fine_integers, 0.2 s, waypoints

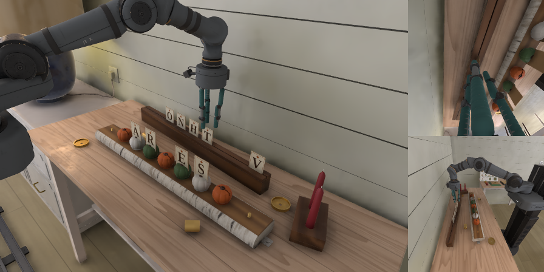R 679 -117 140, 0 1 -100, -57 -82 -1, 36. Base. Camera 21 -674 570, 66 58 -49, 67 -74 3
67865,-11652,14019,-29894,9377,116,3615,0,0,0

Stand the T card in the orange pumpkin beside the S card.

67864,-11651,11619,-29891,9372,95,3614,-2,-49,-1
